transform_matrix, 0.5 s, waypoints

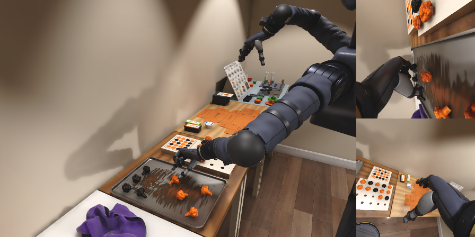R 440 35 476, 0 0 -100, 100 0 0, 96, tips 15 -12 123, 21 106 124, 4 106 125, -13 107 122, -28 104 102. L 460 454 61, 22 68 -70, -95 31 0, 30, tips 15 -16 124, 15 -78 126, 7 -44 74, -10 -40 66, -21 -39 60. Base. Camera -187 1017 673, 69 -60 -40, -66 -75 1
right matrix: 0.000 1.000 -0.001 0.440 1.000 0.000 0.000 0.035 0.000 -0.001 -1.000 0.476; gripper: 0.096; thumb: 0.015 -0.012 0.123; index: 0.021 0.106 0.124; middle: 0.004 0.106 0.125; ring: -0.013 0.107 0.122; little: -0.028 0.104 0.102
left matrix: -0.219 -0.951 0.219 0.460 -0.663 0.310 0.682 0.454 -0.716 0.004 -0.698 0.061; gripper: 0.030; thumb: 0.015 -0.016 0.124; index: 0.015 -0.078 0.126; middle: 0.007 -0.044 0.074; ring: -0.010 -0.040 0.066; little: -0.021 -0.039 0.060
base: 0.000 0.000 0.000

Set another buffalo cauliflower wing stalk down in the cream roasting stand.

right matrix: 0.000 1.000 0.000 0.440 1.000 0.000 0.000 0.034 0.000 0.000 -1.000 0.476
left matrix: -0.205 -0.957 0.207 0.461 -0.669 0.291 0.684 0.455 -0.715 0.002 -0.699 0.037; gripper: 0.031; middle: 0.007 -0.044 0.073
